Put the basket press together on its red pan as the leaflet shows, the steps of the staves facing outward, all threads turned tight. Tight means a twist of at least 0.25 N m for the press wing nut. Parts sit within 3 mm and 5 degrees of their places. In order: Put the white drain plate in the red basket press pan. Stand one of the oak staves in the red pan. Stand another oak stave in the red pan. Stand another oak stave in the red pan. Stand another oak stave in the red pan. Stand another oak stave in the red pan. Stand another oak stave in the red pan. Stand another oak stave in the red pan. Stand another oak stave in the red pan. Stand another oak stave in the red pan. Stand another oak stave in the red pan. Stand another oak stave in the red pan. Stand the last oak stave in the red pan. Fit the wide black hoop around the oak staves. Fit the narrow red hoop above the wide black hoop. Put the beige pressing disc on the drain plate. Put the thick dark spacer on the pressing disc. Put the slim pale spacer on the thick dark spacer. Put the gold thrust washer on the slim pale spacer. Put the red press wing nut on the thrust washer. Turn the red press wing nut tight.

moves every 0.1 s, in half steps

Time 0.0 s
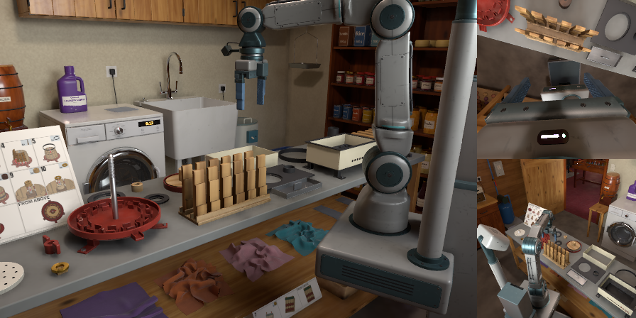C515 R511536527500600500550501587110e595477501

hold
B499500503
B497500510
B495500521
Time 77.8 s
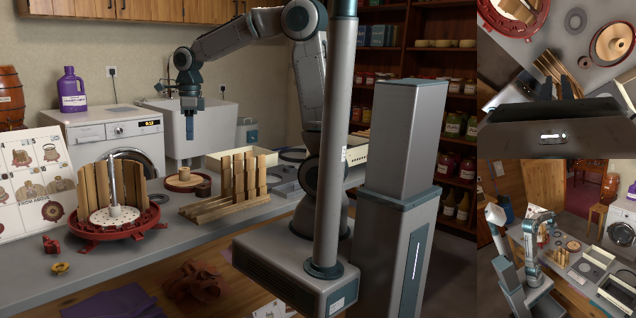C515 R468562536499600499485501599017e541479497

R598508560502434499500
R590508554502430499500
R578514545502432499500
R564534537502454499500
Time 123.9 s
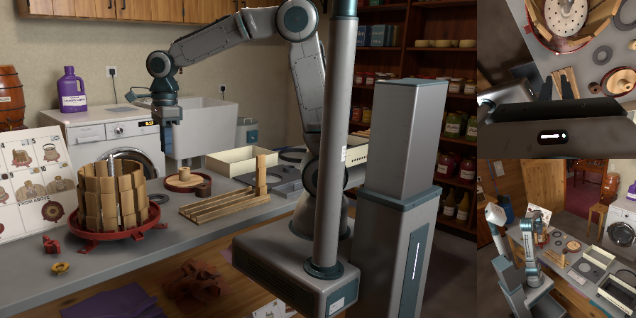C515 R454565506499600499463500593017e536479492

R566506549500580500500
R565506547499578498500
R565506547499578498500
R564506550502580499500
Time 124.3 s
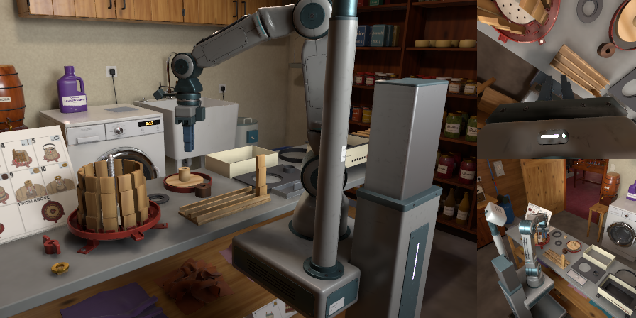C515 R469566517499600499522501597017e547478492

R563504548502580499500
R565504547500580500500
R565506547499578498500
R565506547499578498500
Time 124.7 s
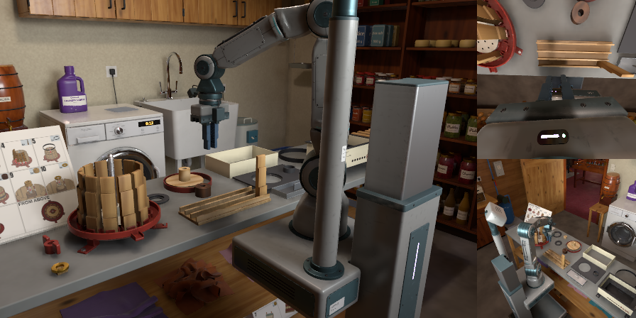C515 R483567528500600499574501567017e556477491

R565506547500580500500
R566506549500580500500
R565504547500578500500
R563506548502578499500e524502497
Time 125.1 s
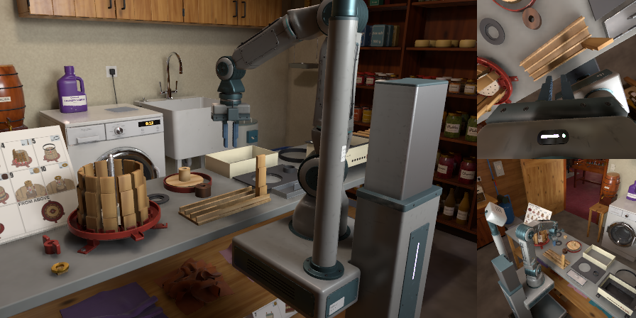C515 R497569538499600500599501513017e562477489

R563504548502580499500
R565506547499580498500
R565506547500580500500
R563506548500578500500
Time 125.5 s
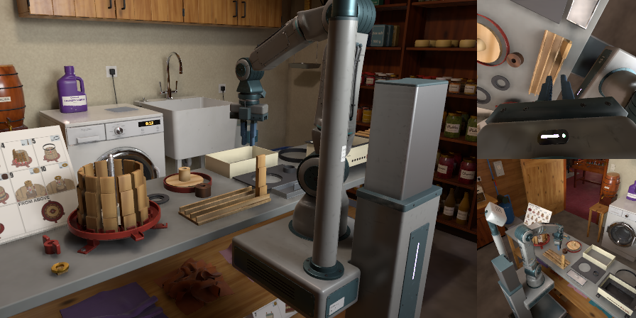C515 R511570549499600500588501453017e566477488

R557508541500572500500
R542512531499560498500
R528520520501540497500
R517532513502516499500
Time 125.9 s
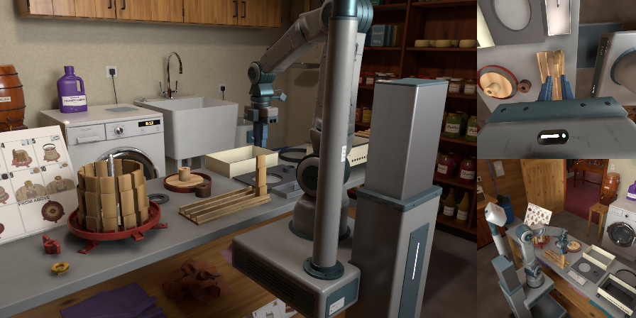C515 R520574555500600500564500423017e564477489

R509530507
R502516503
hold
hold
R500500500
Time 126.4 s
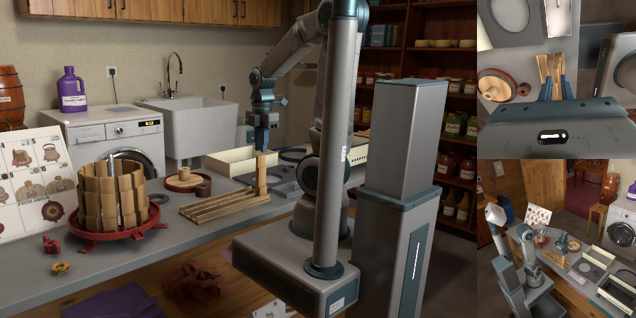C515 R520577556500600500565500424017e562477490

hold
hold
R500512500500500500514
R500526500500502500500
R500542500
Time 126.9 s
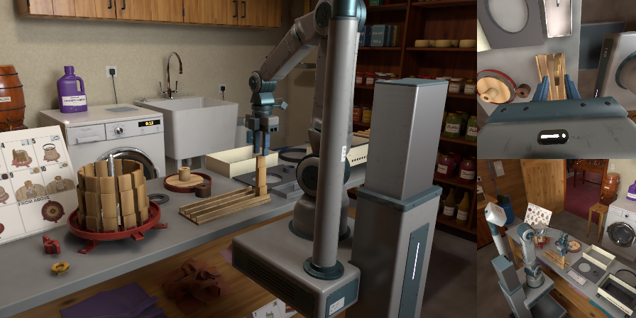C515 R520581556500600500564500423031e561477491

R502550499
R500536500
R500518500
hold
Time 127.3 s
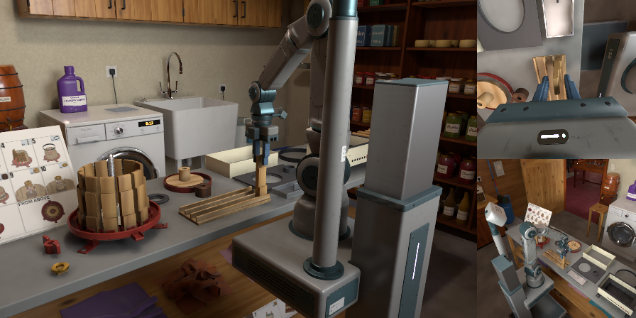C515 R521588556500600500564500423031e557477494

hold
hold
R500500500500500500470
hold
hold
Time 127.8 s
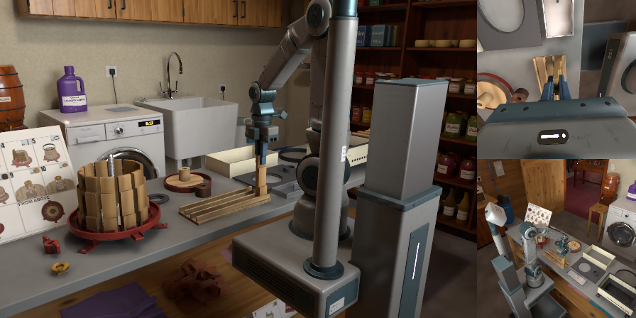C515 R521588556500600500564500423010e557477495

hold
R500494500
R500484500
R495468496500498500500
R486450485500494500500
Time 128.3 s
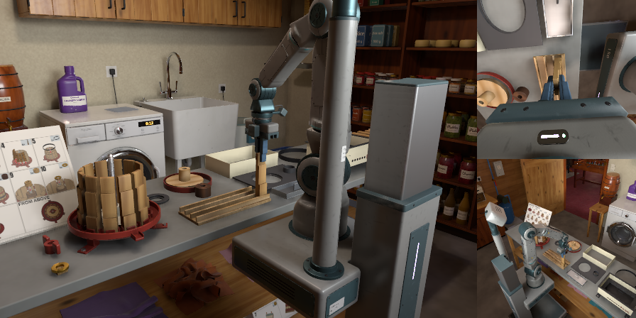C515 R520584556500600500564500423010e559477493

R469452463500486500500
R446470437500476500500
R429486419500468500500
R423492413498466501500
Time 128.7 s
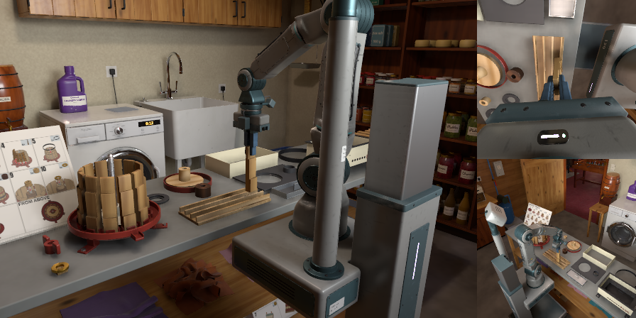C515 R512577546500600501574500433010e565477488

R421492414498466501500
R419492418498468501500
R415492423498466501500
R409492428498466501500
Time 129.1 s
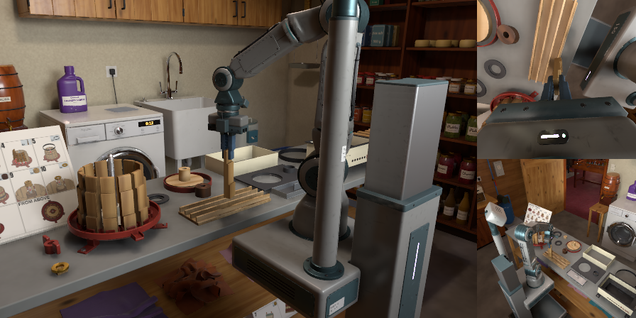C515 R492575525500600500590500457010e562477488

R402492437500466500500
R399492443500466500500
R395490453498466501500
R392490459498466501500
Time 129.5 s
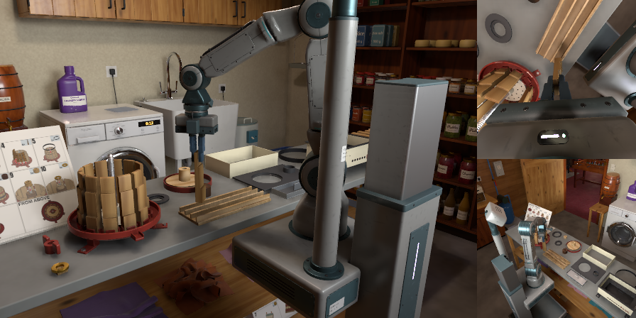C515 R473573513500600500598500478010e548477492

R391492465498466501500
R388492468501466502500e411520506
R394494470501468502500
R404498471501470502500
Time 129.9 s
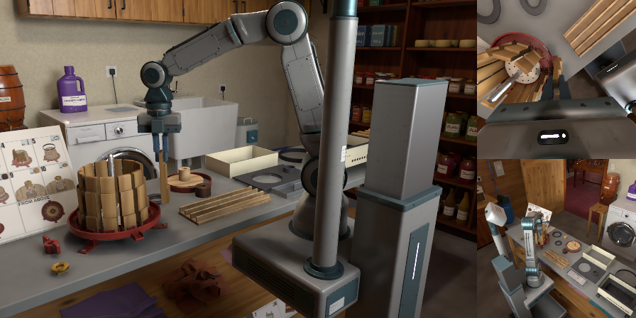C515 R446571504500600500600500507010e528482494

R429510482498478501500
R462524490498490501500
R486526499
R498514501
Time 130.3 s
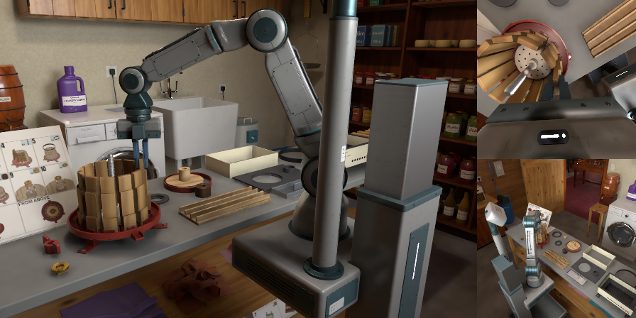C515 R436575501500600499599500517010e518486495

R501506502
hold
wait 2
R500500500
R500504500
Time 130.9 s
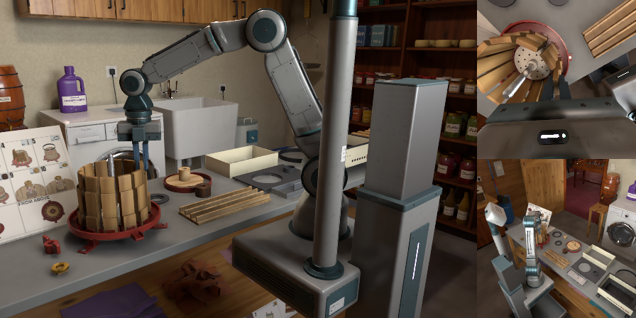C515 R436576502500600499599500517010e518486495

R498508501503500501500
R498510501
R500510500
R501510502
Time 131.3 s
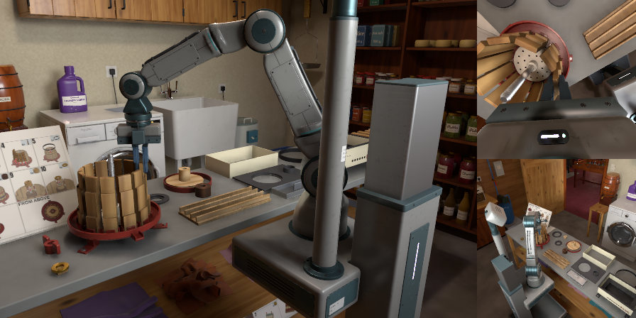C515 R436578502499600500599501517010e518486495

R500510500
R500510500
R500510500
R500510500
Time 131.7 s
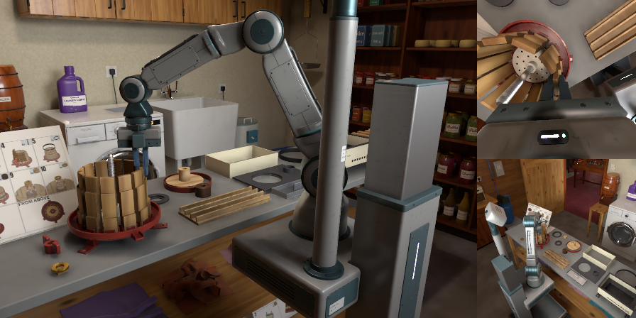C515 R436580502499600500599501517010e517486495

hold
R500502500
hold
hold
R500500500500500500513
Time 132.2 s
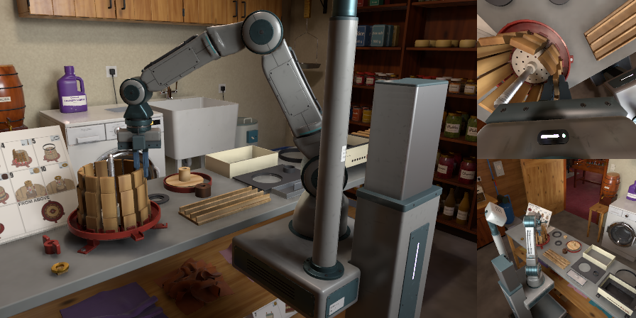C515 R436581502499600500599500517010e516487495

hold
hold
hold
R500494500
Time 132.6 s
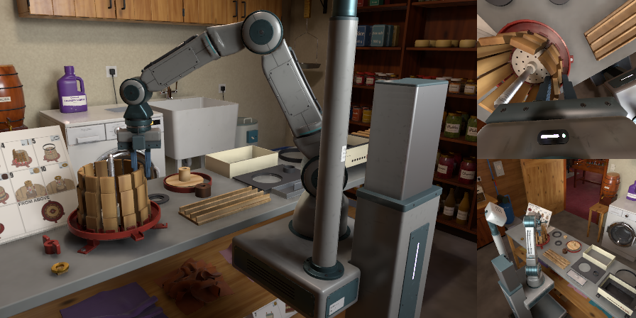C515 R436581502499600500599500517023e516487495

R500482500
R501460502
R502436503
R514432520498506501500
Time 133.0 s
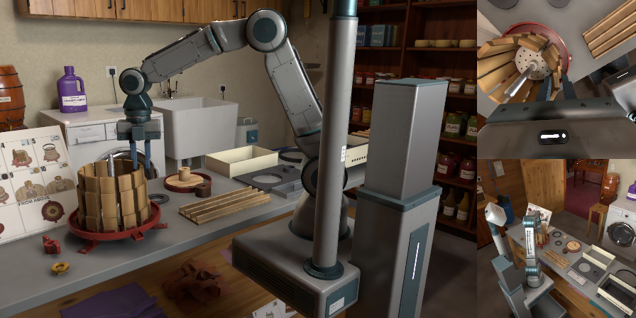C515 R436573502499600500599501517023e519485494

R534446545497520499500
R552468569495532499500
R563496583495538499500
R568516592496540500500
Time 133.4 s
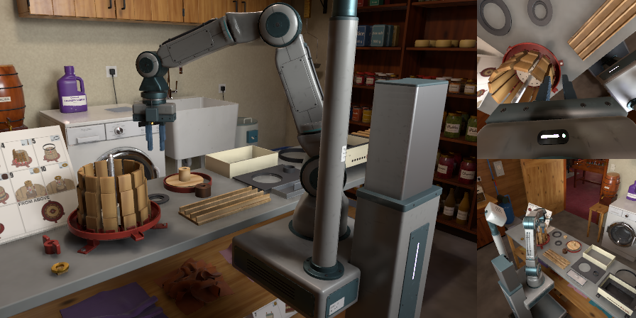C515 R446566516499600497600500496023e528482496

R568520595496540500500
R569518594496540500500
R568518595496540500500
R567518593494540501500
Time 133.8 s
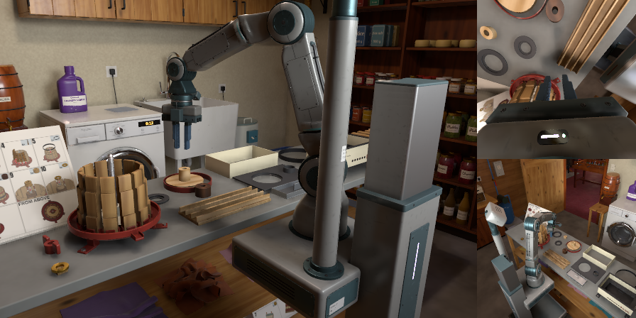C515 R461570537497600494594500465023e534480500

R567520593495540503500
R568520595497542502500
R569518594497542502500
R568518595497540502500
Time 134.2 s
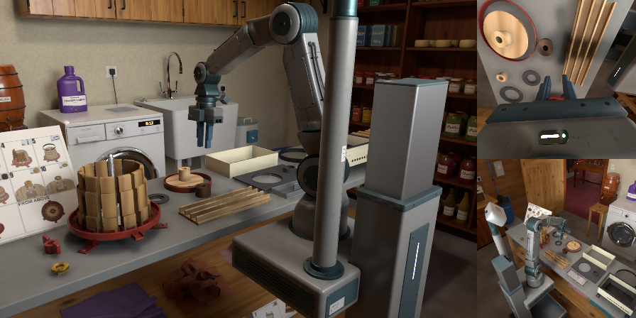C515 R475574557493599491578500438023e536481505

R568518595498540504500
R566518596498540504500
R566518596498540504500
R566520596498540504500
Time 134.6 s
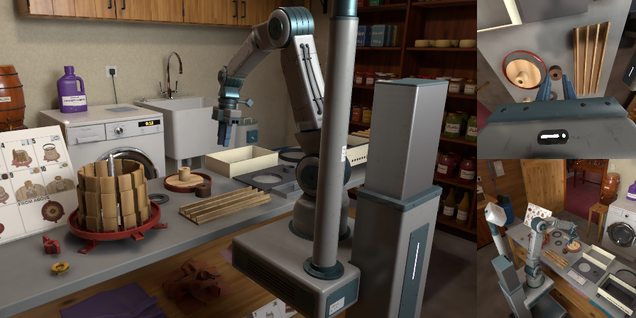C515 R490578579488599492556500417023e535483513

R566520596498540504500
R568518595499542505500
R568518595500542504500
R568518595500540504500
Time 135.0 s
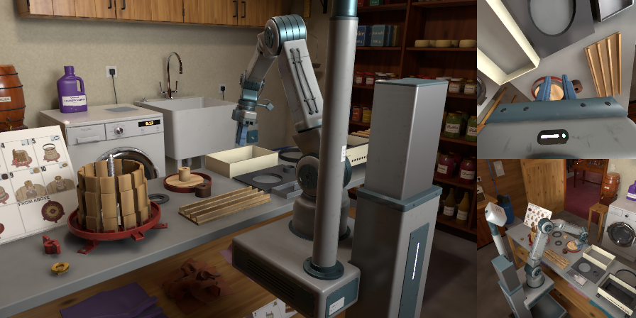C515 R505582600482598495527500404023e533488525

R566520596500540504500
R567518598500540504500
R567518598500540504500
R567518598501542506500
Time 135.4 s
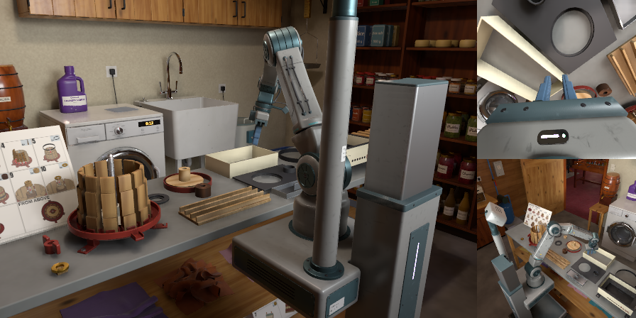C515 R519587621478597500497499400023e534495540

R569518597501542506500
R569518597503540505500
R567520598503540505500
R567518598503540505500
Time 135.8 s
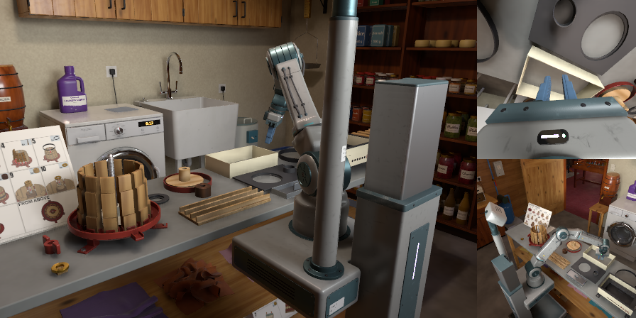C515 R534591643475596508466499406023e538507555

R570518598503542505500
R566518596505546504500
R562520589506552506500
R554530580505542504500
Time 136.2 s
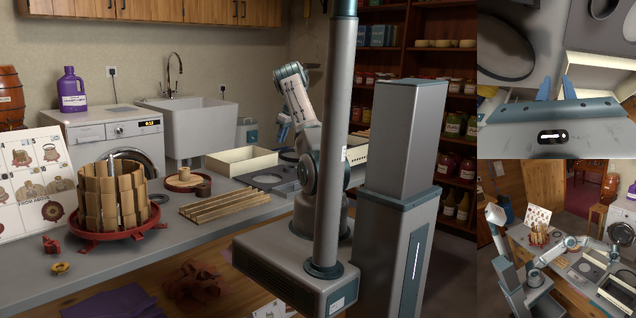C515 R547594661475595517440499420023e545521568

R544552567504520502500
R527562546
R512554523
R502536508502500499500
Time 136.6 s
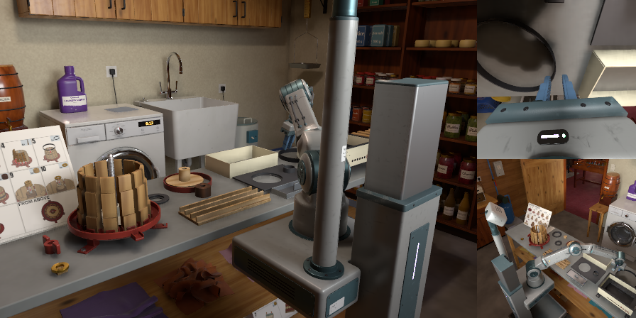C515 R556607674476595522429498429023e551535576

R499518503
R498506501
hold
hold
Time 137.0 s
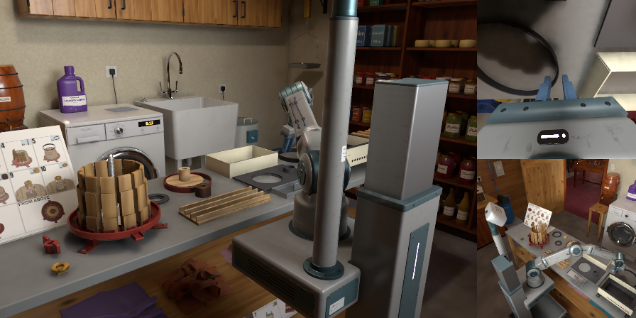C515 R556609674477595522429499429023e551536577

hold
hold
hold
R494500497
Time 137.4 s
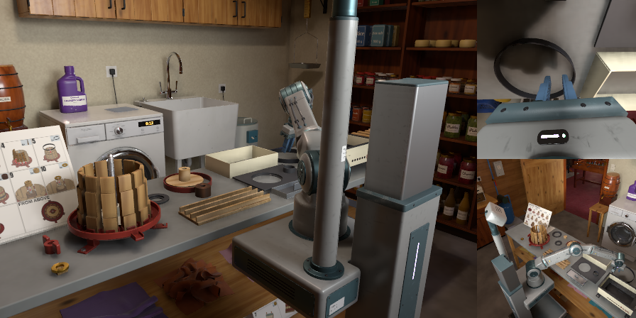C515 R556609674477595522429499429023e551536577

R487506494
R485520495
R489536497
R496540500
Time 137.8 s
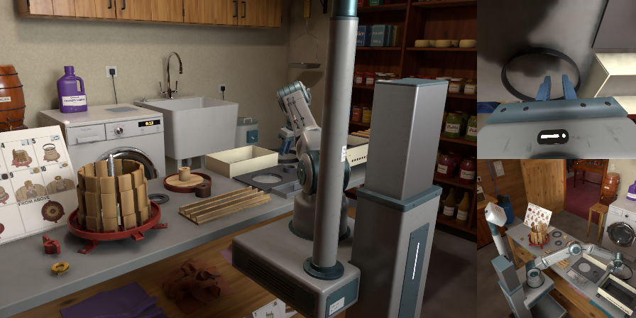C515 R553612673477595522429499429023e549536577

R500532500
R502518499
hold
R500502500
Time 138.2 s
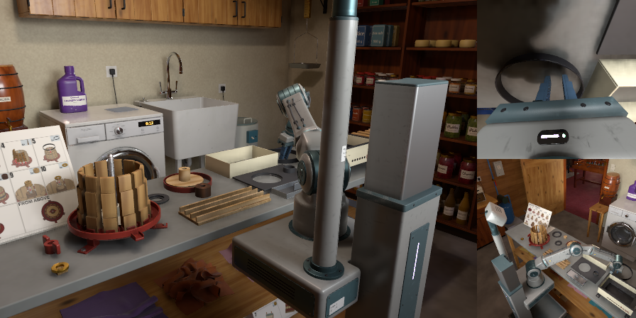C515 R553618673477595522429499429023e549538578

hold
hold
hold
R499488498
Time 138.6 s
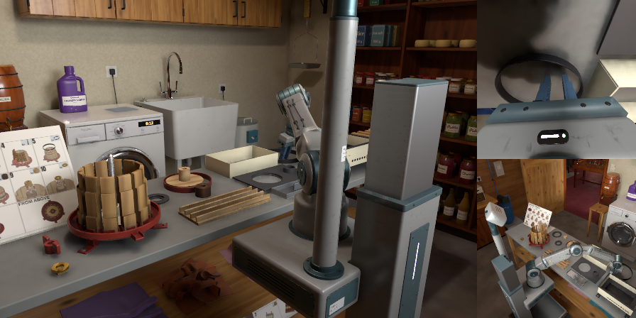C515 R553618673477595522429499429023e549539578

R499474498
R502462499
R502458499
R500468500
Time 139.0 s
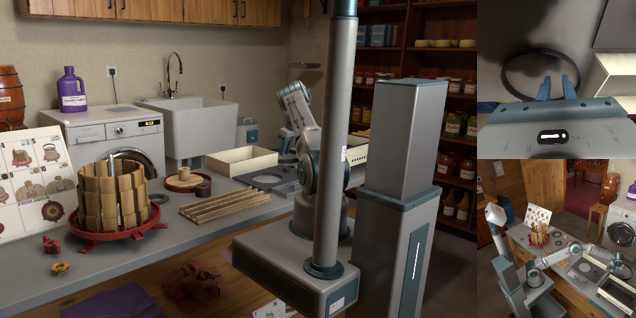C515 R553612673477595522429499429023e549535576

R498484501
hold
hold
hold
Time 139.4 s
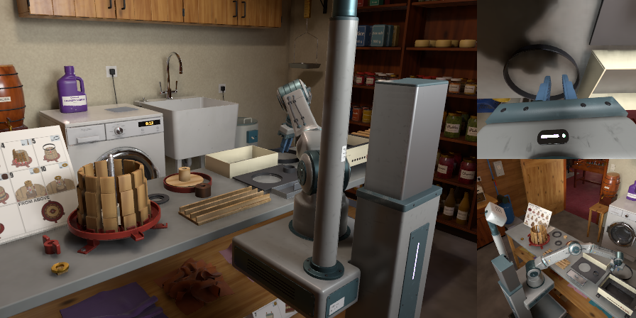C515 R553609673477595522429499429023e549535576

R500500496499494498500
R499502491495486496500
R498502485492472491500
R498502480490460487500
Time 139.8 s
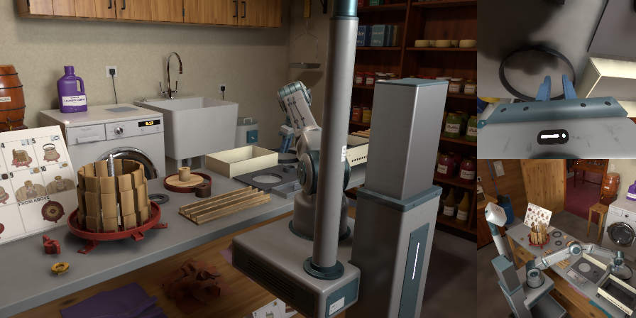C515 R553609671478596517438499422023e549536577

R497500476489446481500
R497502472488438477500
R498502473491440477500
R498500478495446480500e469500495
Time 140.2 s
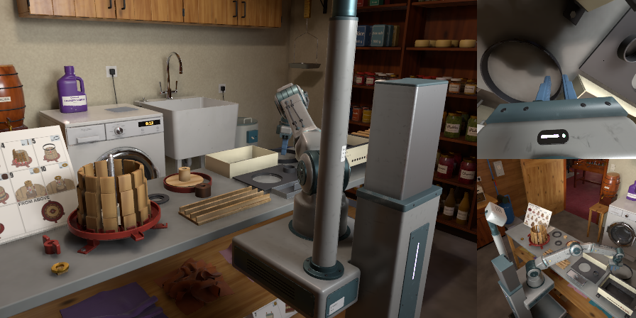C515 R552610666490599502476500403023e547539578

R500500484497460483500
R498500489498474489500
R501498495499486494500
R501498497501494497500
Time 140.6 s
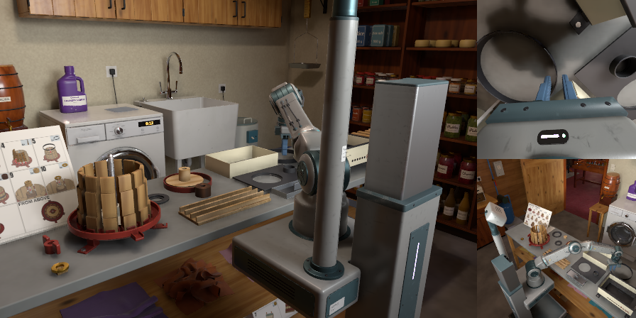C515 R553609663498600500499500400023e543538577

R499502498
R499500498500500500500
R500500500
hold
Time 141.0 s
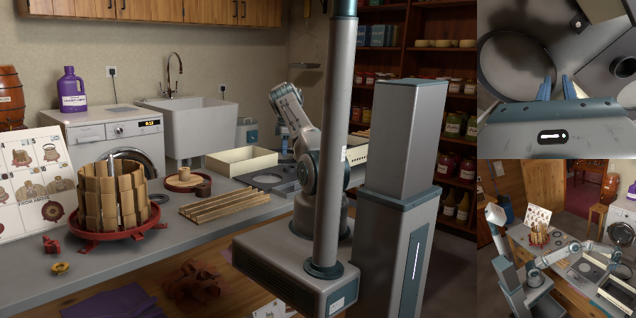C515 R552610663499600500499500400023e542538577

R500502500
R500512500
R500524500
R500536500
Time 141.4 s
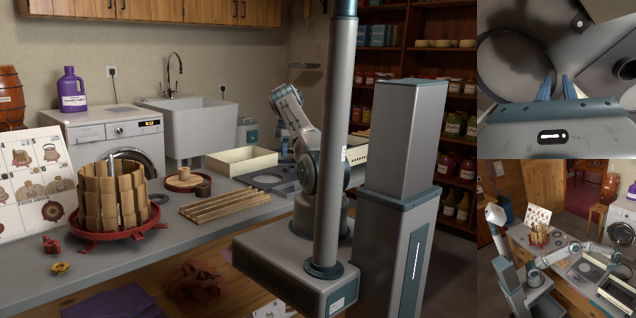C515 R553613663499600500499500400023e542539577

R500540500
R500530500
R500514500
R500504500
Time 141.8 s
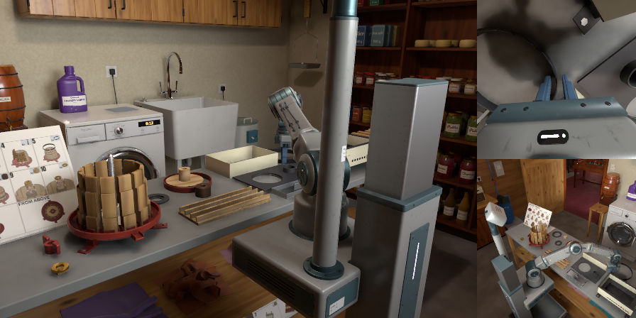C515 R552619663499600500499500400023e542541578

hold
hold
hold
R500498500500500500478
hold
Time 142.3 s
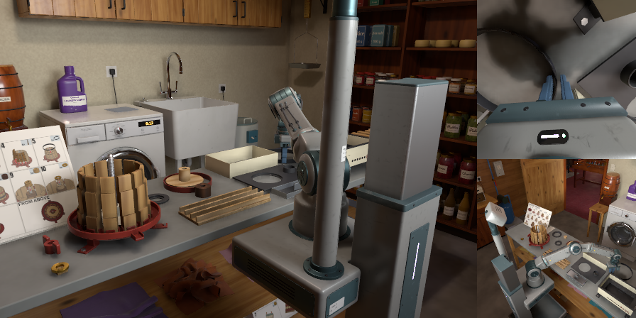C515 R552619663499600500499500400015e542541578

hold
hold
R499494498
R499482498
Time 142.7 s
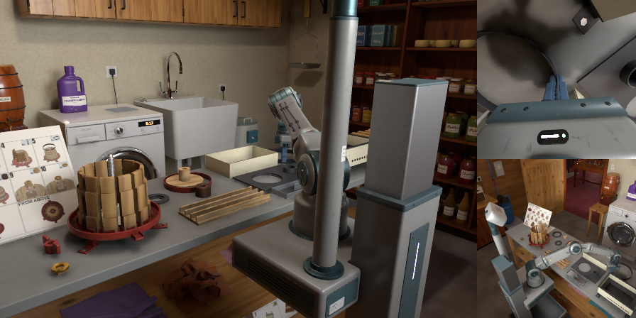C515 R552618663499600500499500400003e542541578

R499460494
R498434489
R490412476
R477402460
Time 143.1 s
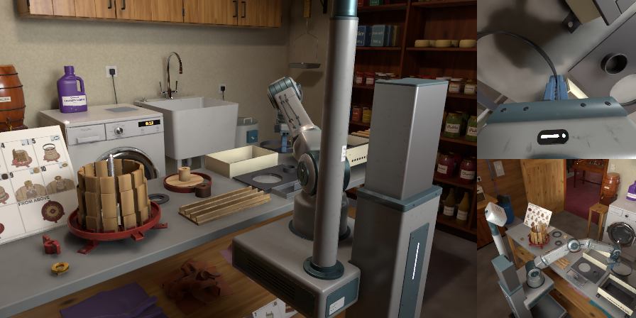C515 R551603659499600500499500400003e541533574

R461412442502488499500
R444434429503462501500
R437454421502452499500
R430466413500454500500
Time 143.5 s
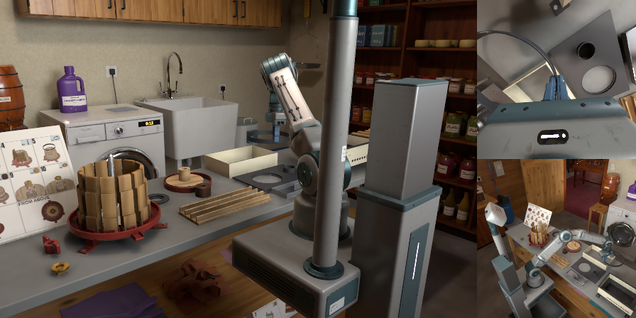C515 R539590643499600500525501403003e533513560

R427470411500458500500
R427468411501460502500
R424468410501460502500
R425470409500460500500
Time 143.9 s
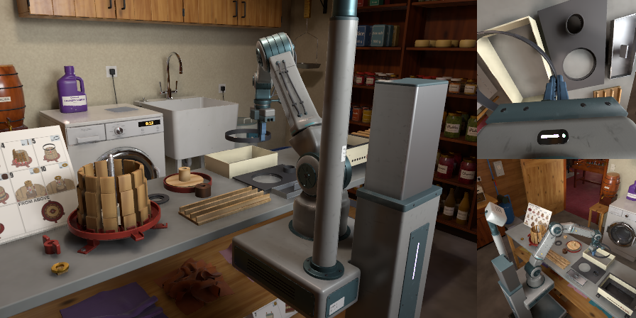C515 R524585626499600500551501414003e529498542

R427470411500460500500
R427470411501460502500
R427470411501462502500
R427468411501462502500
